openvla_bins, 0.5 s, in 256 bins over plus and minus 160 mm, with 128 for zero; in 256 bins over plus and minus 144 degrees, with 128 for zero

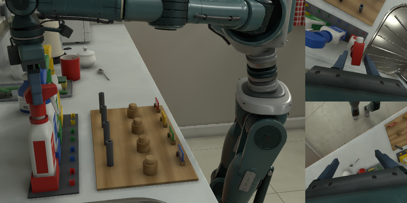R 7 -365 1535, 0 92 38, -14 38 -92, 110. L -260 -15 909, 1 92 38, 37 35 -86, 50. Base. Camera 569, 0 -92 -38

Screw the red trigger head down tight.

128 128 128 128 128 128 255 128 103 118 128 92 113 116 128 128 128
